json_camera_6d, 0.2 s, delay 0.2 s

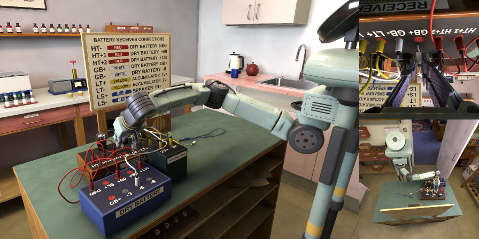R -213 71 849, -43 43 79, -81 20 -55, 10. Base. Camera 482, 1 -94 -35
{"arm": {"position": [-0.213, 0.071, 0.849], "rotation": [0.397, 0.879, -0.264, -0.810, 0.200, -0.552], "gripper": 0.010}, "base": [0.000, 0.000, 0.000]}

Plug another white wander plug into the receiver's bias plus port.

{"arm": {"position": [-0.212, 0.075, 0.849], "rotation": [0.367, 0.904, -0.220, -0.814, 0.197, -0.546], "gripper": 0.008}, "base": [0.000, 0.000, 0.000]}
